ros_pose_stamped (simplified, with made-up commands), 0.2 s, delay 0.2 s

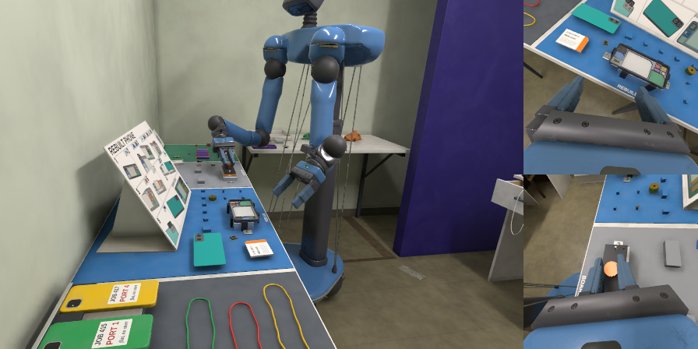R 443 86 62, -1 77 -64, 100 1 0, 25. L 441 576 84, 76 5 -64, 7 -100 0, 94. Base. Camera 932 1376 438, -43 -85 -29, -90 44 4
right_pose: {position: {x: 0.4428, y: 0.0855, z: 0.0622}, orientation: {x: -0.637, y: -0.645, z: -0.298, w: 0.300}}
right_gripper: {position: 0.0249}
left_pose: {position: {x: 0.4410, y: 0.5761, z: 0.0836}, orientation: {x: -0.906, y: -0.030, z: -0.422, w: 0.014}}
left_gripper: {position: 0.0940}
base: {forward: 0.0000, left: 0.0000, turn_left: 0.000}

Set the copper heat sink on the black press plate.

right_pose: {position: {x: 0.4424, y: 0.0852, z: 0.0561}, orientation: {x: -0.637, y: -0.645, z: -0.298, w: 0.300}}
right_gripper: {position: 0.0172}
